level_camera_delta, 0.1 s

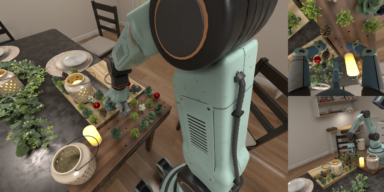R -125 529 373, -15 99 -3, -23 -7 -97, 59, tips 0 -38 146, 33 19 146, -33 18 146. Base. Head -42 50. Camera 676, 0 76 64, 100 0 0

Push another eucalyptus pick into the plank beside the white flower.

R494502449498503504501t500500500i500500500m500500500 B500500500
